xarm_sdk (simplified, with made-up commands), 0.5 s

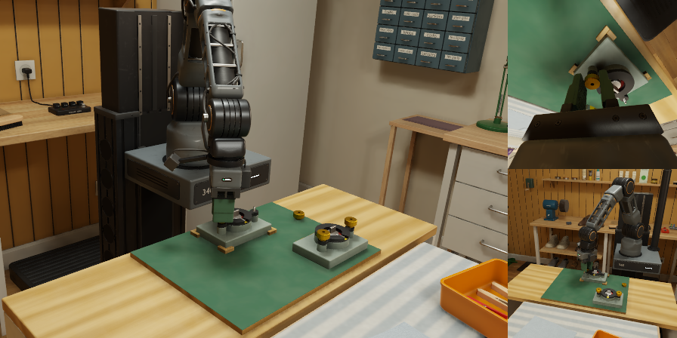R 416 -226 74, -1 -1 -100, -77 64 0, 24. Base. Camera 1050 -854 482, -63 70 -33, 73 68 6
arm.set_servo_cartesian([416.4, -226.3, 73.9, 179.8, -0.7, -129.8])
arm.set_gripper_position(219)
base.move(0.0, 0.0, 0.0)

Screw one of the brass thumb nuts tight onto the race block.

arm.set_servo_cartesian([416.3, -226.3, 73.8, 180.5, -0.2, -198.3])
arm.set_gripper_position(173)
